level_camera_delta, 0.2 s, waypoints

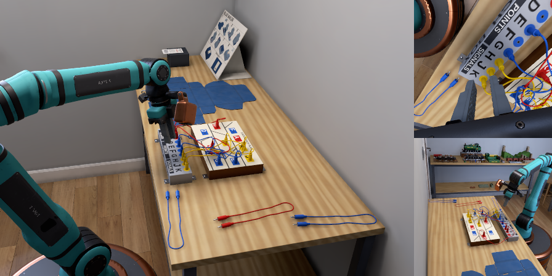R -116 662 1125, 19 98 -8, 44 -1 90, 22. Camera 1604, 0 51 86, 100 -1 0

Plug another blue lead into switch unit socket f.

R511506454510529516500
